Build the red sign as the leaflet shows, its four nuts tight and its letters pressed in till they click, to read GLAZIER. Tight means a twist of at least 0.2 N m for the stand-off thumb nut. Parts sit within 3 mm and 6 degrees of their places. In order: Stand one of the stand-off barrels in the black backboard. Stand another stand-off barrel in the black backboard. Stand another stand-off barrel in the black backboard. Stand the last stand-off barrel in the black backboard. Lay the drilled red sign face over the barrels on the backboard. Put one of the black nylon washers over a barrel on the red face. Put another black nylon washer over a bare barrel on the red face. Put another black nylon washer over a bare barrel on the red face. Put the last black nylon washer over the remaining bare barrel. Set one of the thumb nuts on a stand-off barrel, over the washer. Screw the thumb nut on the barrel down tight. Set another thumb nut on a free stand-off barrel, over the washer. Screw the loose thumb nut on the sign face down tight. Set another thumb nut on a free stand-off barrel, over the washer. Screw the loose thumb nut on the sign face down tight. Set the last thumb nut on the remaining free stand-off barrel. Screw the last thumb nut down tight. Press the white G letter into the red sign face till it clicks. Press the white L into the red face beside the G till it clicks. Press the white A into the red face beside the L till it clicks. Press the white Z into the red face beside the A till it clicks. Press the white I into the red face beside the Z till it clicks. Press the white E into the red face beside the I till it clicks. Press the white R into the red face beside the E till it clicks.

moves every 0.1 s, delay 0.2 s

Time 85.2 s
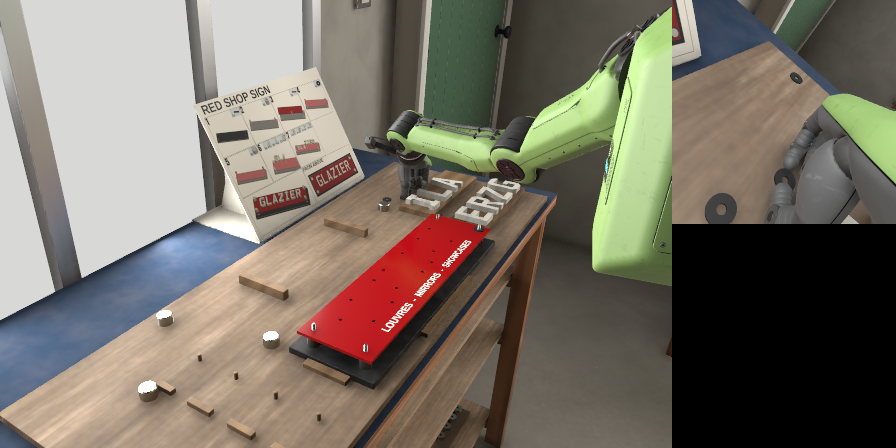C527 R545644566500600500539500592007t518531606i518561607m507544572r490540564e581585485

R500486500500503500500m500500497
R500471499500506500500m500500497r500500497
R501458499500510500500
R507464496500513500500m500500497r500501497
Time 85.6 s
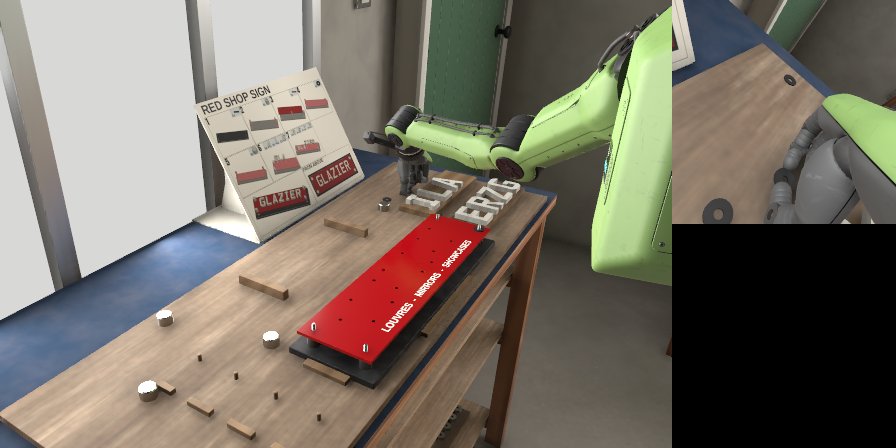C527 R545641566500600500542500591007t518531607i518561608m507544569r490540561e581584485

R512479493500515500500
R510491495500510500500m500500497r500501498
hold
hold
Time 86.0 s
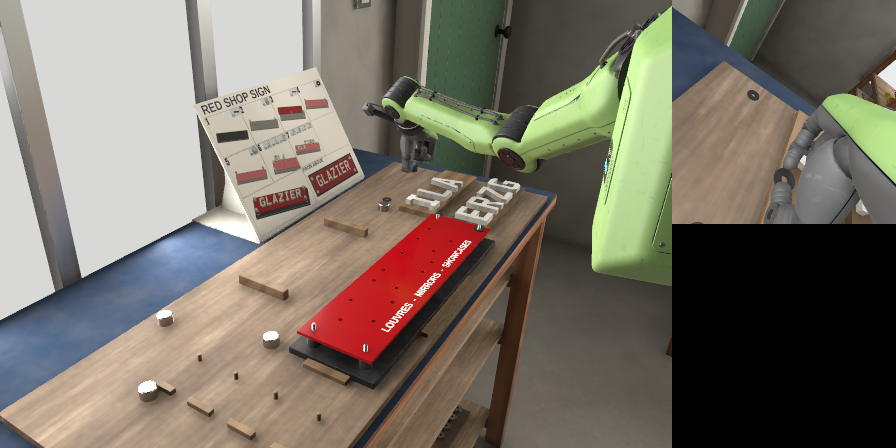C527 R548626565500600501560500580007t518531607i518561608m507544565r490541557e583581488

Rm500501499r500501499
hold
B499500505
B496500515
B493500527
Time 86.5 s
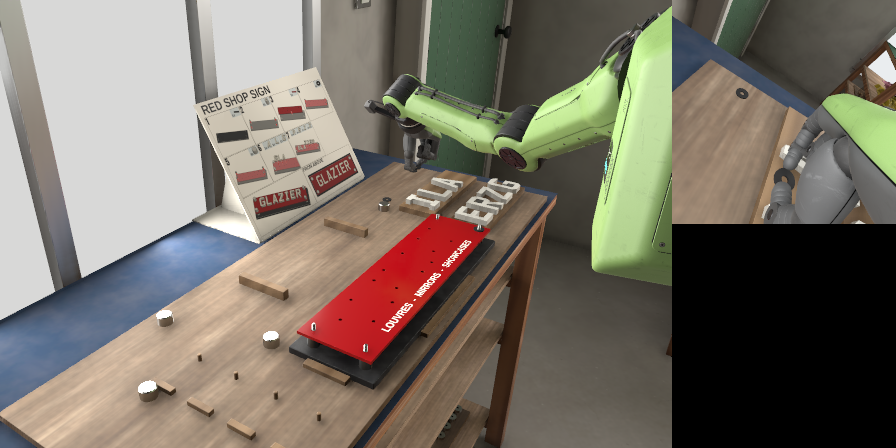C527 R548626564500600500560500580007t518531607i518561608m507545563r490542556e582581488

R499499498 B491500537
B489500546
R499500499 B487499554
B485499561
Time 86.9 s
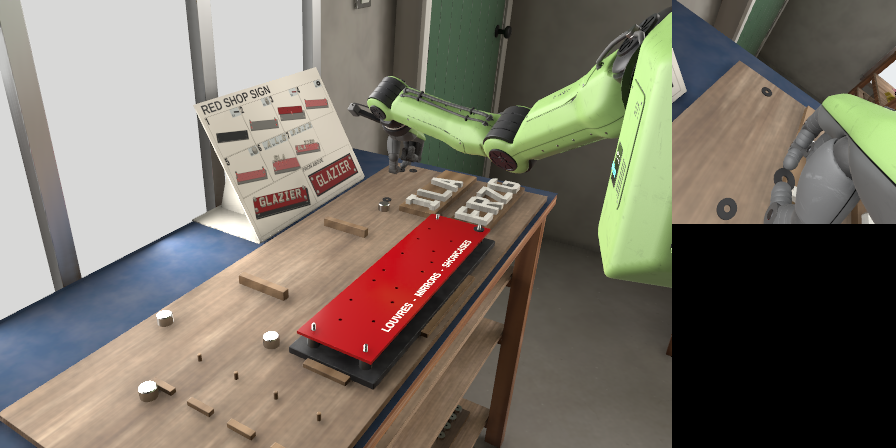C527 R536626559500600500554500584007t518531607i518561608m507545563r490542556e576581485

B483499567
R500499499 B482499571
B482499575
R500500499 B482499577
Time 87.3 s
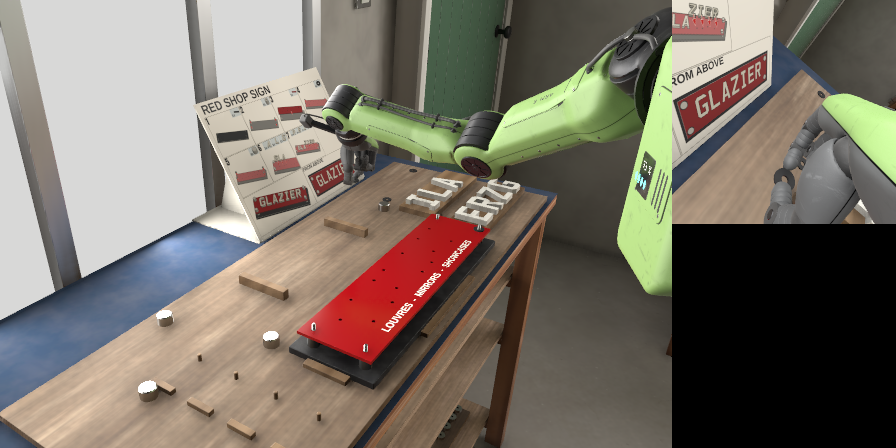C527 R505626539500600500535500594007t518531607i518561608m507545563r490542556e558581475

B482499577
B482499575
B482499573
B484499568
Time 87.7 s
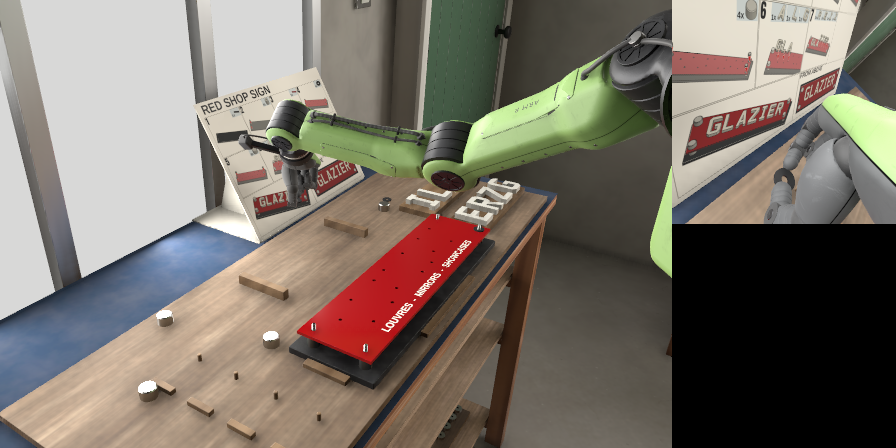C527 R476626510500600500512500599007t518531607i518561608m507545563r490542556e543581460

B485499562
B487499554
B489499546
R500500501 B492499536
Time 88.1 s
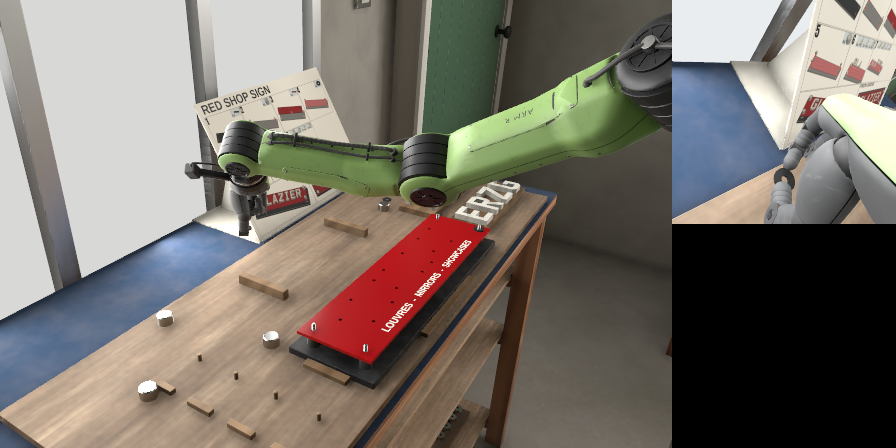C527 R459626484500600500494500600007t518531607i518561608m507545563r490542556e535581449

B494499526
R499500501 B496499516
R500500502 B498499507
R500500501 B495499506
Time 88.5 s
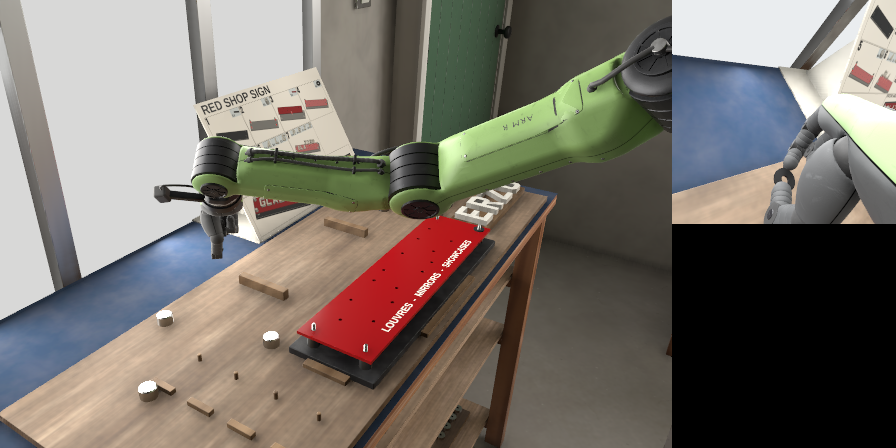C527 R450626465500600500482500598007t518531607i518561608m507545563r490542556e530581439

B486499512
B477499518
B469499522
B461499527
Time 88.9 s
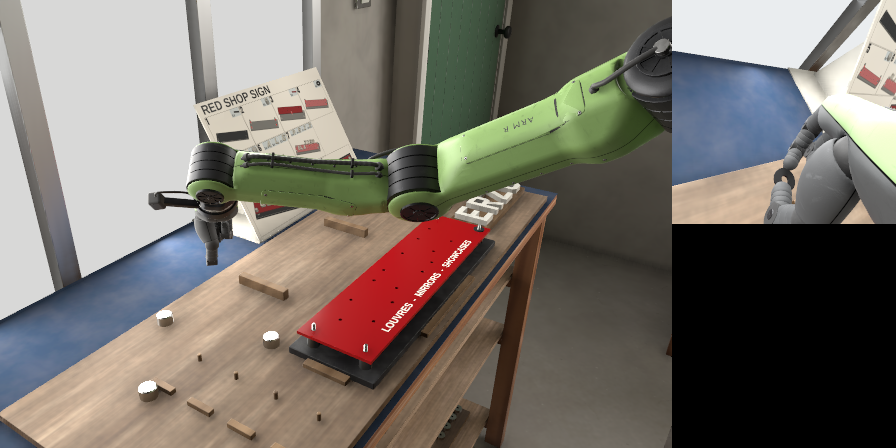C527 R450626461500600500478500598007t518531607i518561608m507545563r490542556e532581438

R501499500 B454498534
B448498541
B442498545
R501499500 B438497549
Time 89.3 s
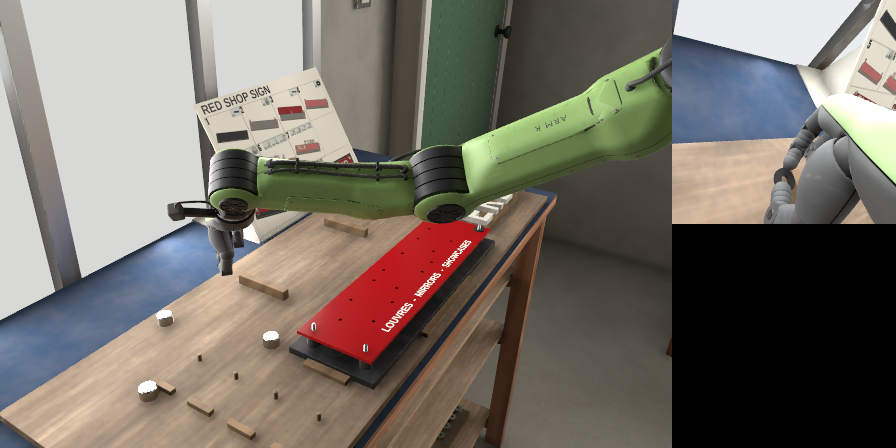C527 R458626451500600500468500595007t518531607i518561608m507545563r490542556e543581437

B435497553
R500500499 B433497554
B432497556
Rt499506497r500501500 B432496557
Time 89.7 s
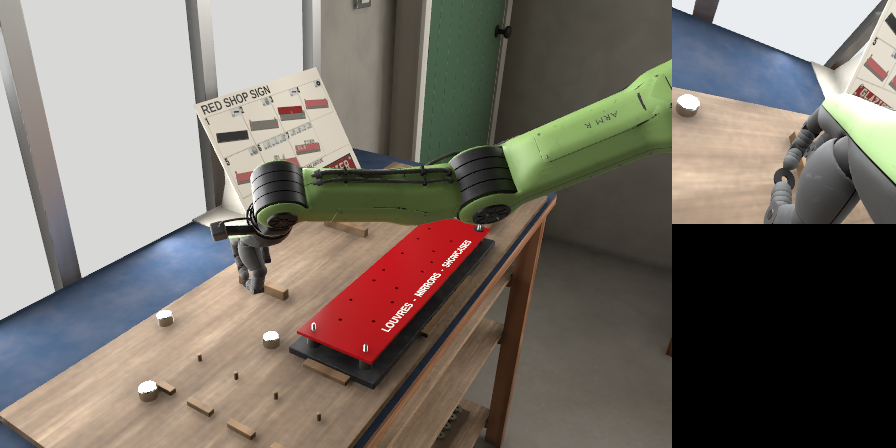C527 R472626438500600500454500589007t518531607i518561608m507545563r490542556e558581437

B433496555
B435497552
B439497549
B444497546
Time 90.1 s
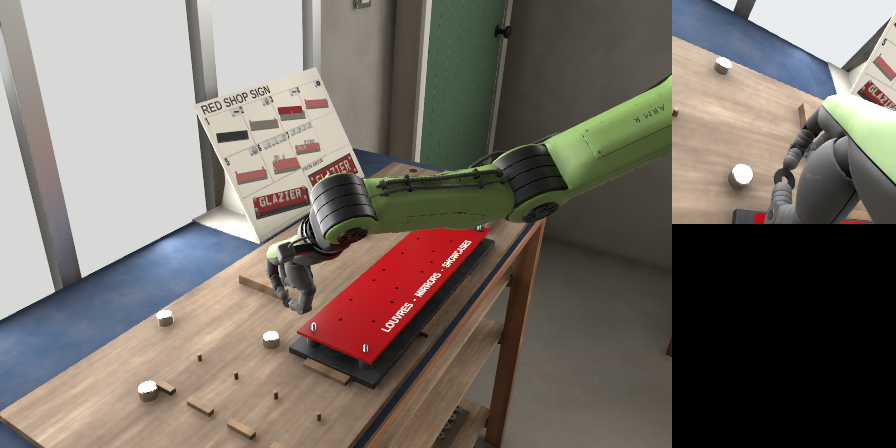C527 R489625426500600500439500579007t517531607i518561608m507545563r490543556e573581440

R499501499 B449498541
B456498535
R499501500 B463498530
B470499523
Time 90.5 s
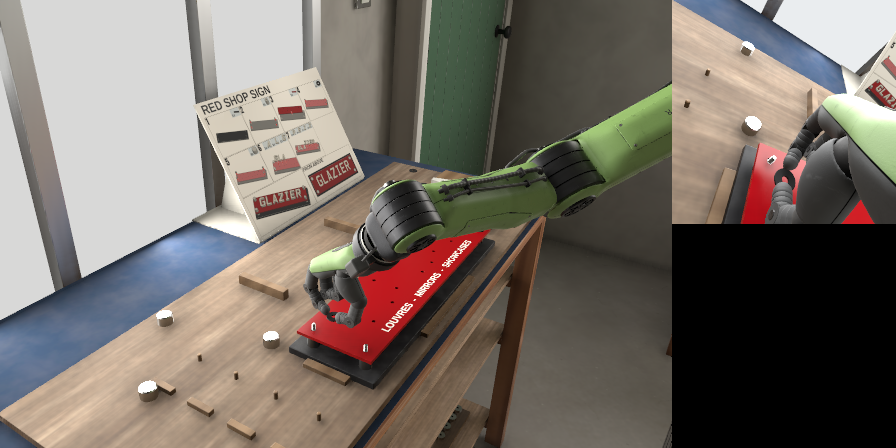C527 R504626419500600500428500570007t517531607i518561608m507545563r490543556e585581444

R499501499 B478499514
R499500501 B487500508
hold
R499501499
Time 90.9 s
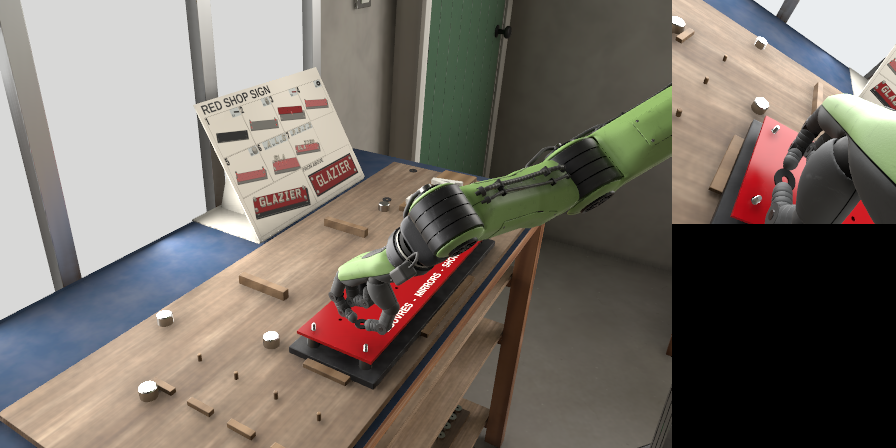C527 R511626416499600500424500564007t517531607i518561608m507545563r490543556e589581447

hold
hold
hold
hold
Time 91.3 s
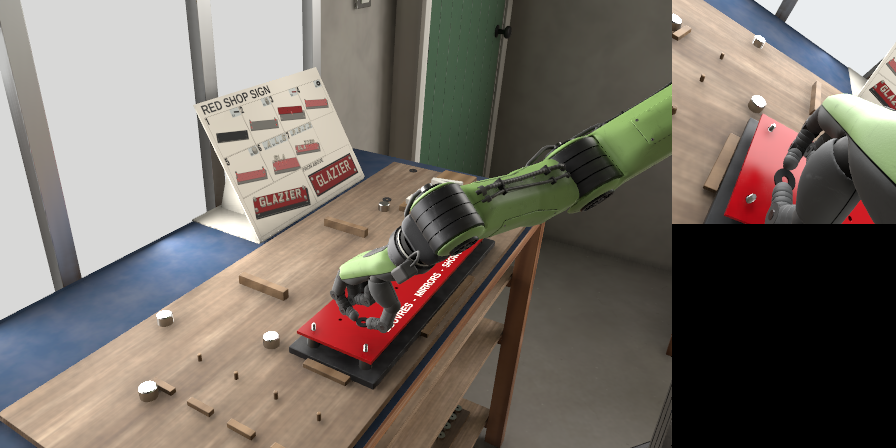C527 R511626417500600500424500565007t517531607i518561608m507545563r490543556e589581447

hold
hold
hold
hold
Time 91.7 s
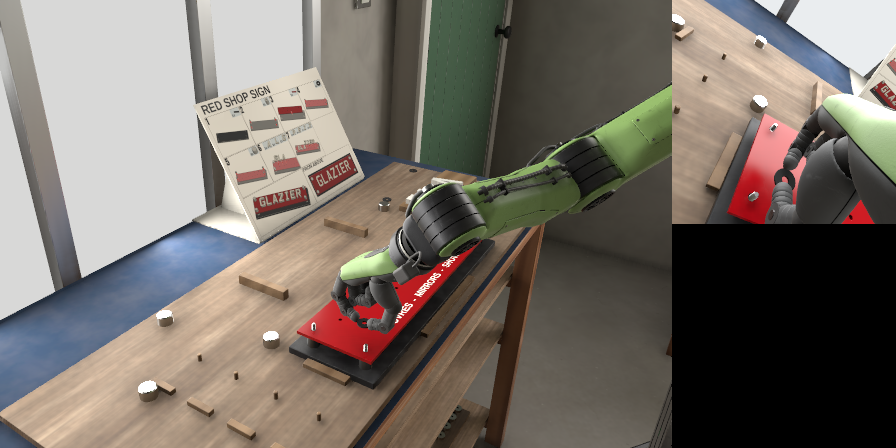C527 R511626416500600500424500564007t517531607i518561608m507545563r490543556e589581447

R501507491500493500500
R502513484500488500500
R502510488500491500500
hold
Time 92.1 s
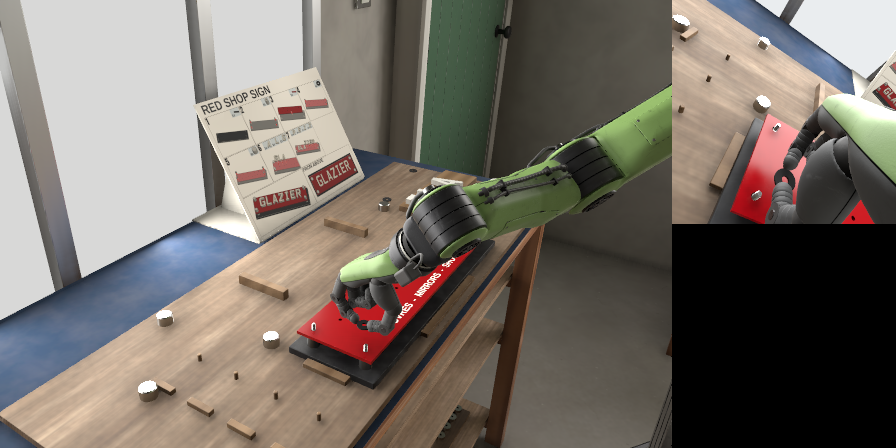C527 R511627415500600500421500561007t517531607i518561608m507545563r490543556e590582446

hold
hold
R500501499
R500503499
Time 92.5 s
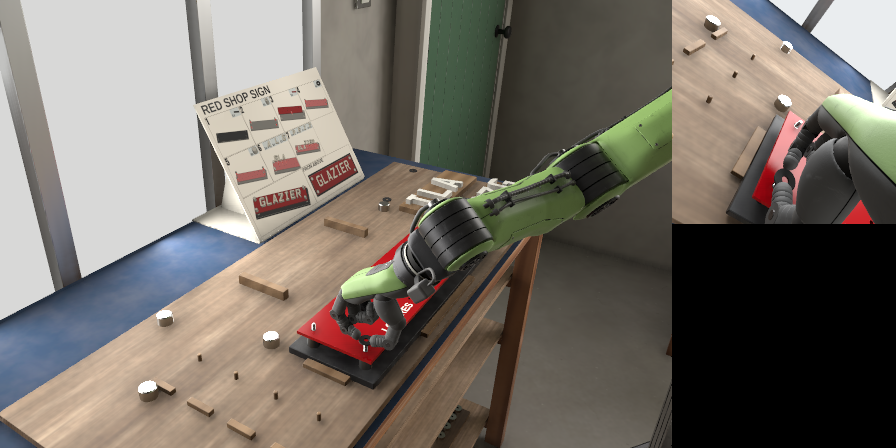C527 R512629412500600500416500555007t517531607i518561608m507545563r490543556e591583446

R500504500500499500500
R500505500
R500505500
R500504500500499500500
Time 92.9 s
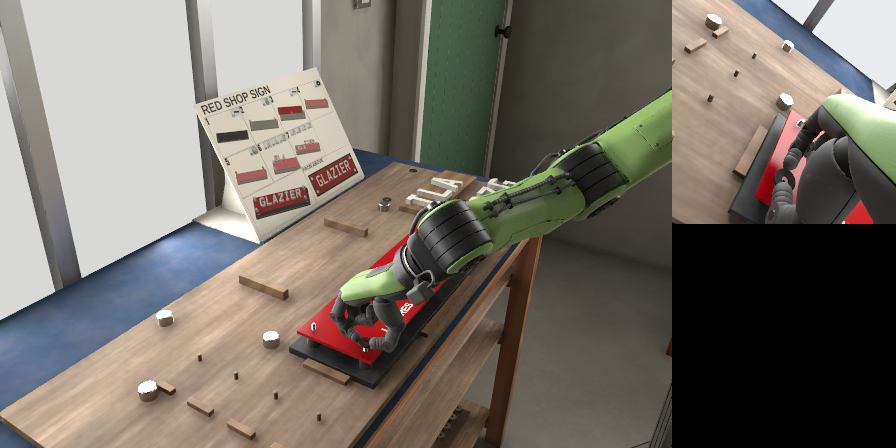C527 R511631412500600500416500554007t517531607i518561608m507545563r490543556e591583446

R501505500
R500505500
R500504500500499500500
hold
